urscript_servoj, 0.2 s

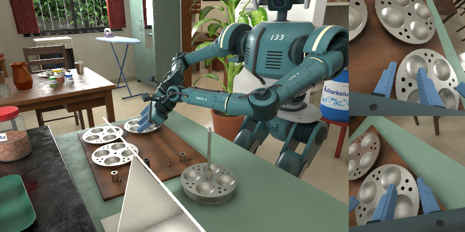R joints 45 60 -63 120 19 -75 -80, 510 -294 849, 71 -19 -68, -49 -83 -28, 35. L joints 65 -2 -78 65 44 -47 -132, 582 -176 848, 51 -53 -68, -49 -83 28, 35. Torso joints 346. Base. Camera 953 691 1270, -48 -79 -38, -85 53 -3
servoj([0.7812, 1.0495, -1.1059, 2.0958, 0.3326, -1.3031, -1.4006]) # right
rq_move(175) # right
servoj([1.1372, -0.0364, -1.3575, 1.1405, 0.7638, -0.8130, -2.3051]) # left
rq_move(175) # left
set_torso([0.346])
set_base([0.000, 0.000, 0.0000])

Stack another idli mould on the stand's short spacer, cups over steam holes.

servoj([0.7606, 1.0367, -1.1190, 2.0733, 0.3004, -1.2829, -1.3866]) # right
servoj([1.1174, -0.0431, -1.3676, 1.1186, 0.7492, -0.7859, -2.3057]) # left
set_base([0.000, 0.000, -0.0001])
